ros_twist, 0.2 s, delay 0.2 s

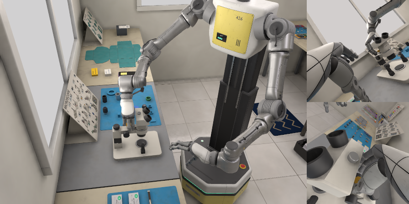R 709 -169 930, 1 -1 -100, 63 78 0, 41, tips 13 18 135, 25 74 135, 7 75 136, -11 44 72. L 671 155 929, 30 -68 -67, -27 61 -74, 104, tips 9 10 133, 25 -112 135, 6 -113 135, -11 -113 131. Base. Camera 1395 697 1891, -57 -57 -59, -71 70 1

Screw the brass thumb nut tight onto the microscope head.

right_twist: {linear: {x: 0.034, y: -0.055, z: 0.000}, angular: {x: 0.00, y: 0.00, z: 0.00}}
right_gripper: {position: 0.030}
right_thumb: {thumb_x: -0.003, thumb_y: -0.015, thumb_z: 0.007}
right_index: {index_x: 0.000, index_y: 0.000, index_z: 0.000}
right_middle: {middle_x: 0.000, middle_y: 0.000, middle_z: 0.000}
right_ring: {ring_x: 0.000, ring_y: 0.000, ring_z: 0.000}
left_twist: {linear: {x: 0.000, y: -0.002, z: 0.001}, angular: {x: 0.00, y: 0.00, z: 0.00}}
left_gripper: {position: 0.104}
left_thumb: {thumb_x: 0.000, thumb_y: 0.000, thumb_z: 0.000}
left_index: {index_x: 0.000, index_y: 0.000, index_z: 0.000}
left_middle: {middle_x: 0.000, middle_y: 0.000, middle_z: 0.000}
left_ring: {ring_x: 0.000, ring_y: 0.000, ring_z: 0.000}
cmd_vel: {linear: {x: 0.001, y: 0.001}, angular: {z: 0.01}}
